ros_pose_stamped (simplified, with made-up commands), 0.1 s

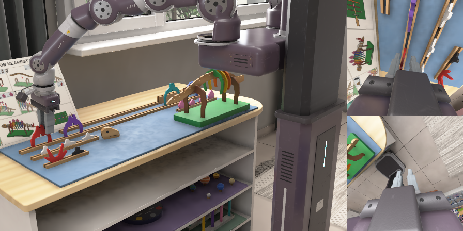R 145 -439 1009, 0 0 -100, -47 -88 0, 16. L 527 493 808, 11 0 -99, -99 0 -11, 29. Base. Camera -695 1147 1280, 66 -68 -31, -72 -69 -2
right_pose: {position: {x: 0.1451, y: -0.4390, z: 1.0088}, orientation: {x: 0.970, y: -0.241, z: -0.001, w: 0.000}}
right_gripper: {position: 0.0165}
left_pose: {position: {x: 0.5267, y: 0.4933, z: 0.8082}, orientation: {x: -0.705, y: 0.707, z: -0.038, w: 0.037}}
left_gripper: {position: 0.0292}
base: {forward: 0.0000, left: 0.0000, turn_left: 0.000}

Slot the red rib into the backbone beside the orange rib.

right_pose: {position: {x: 0.1452, y: -0.4388, z: 1.0088}, orientation: {x: 0.970, y: -0.242, z: -0.002, w: 0.000}}
left_pose: {position: {x: 0.5268, y: 0.4931, z: 0.8068}, orientation: {x: -0.705, y: 0.707, z: -0.038, w: 0.038}}
base: {forward: 0.0001, left: -0.0001, turn_left: 0.000}
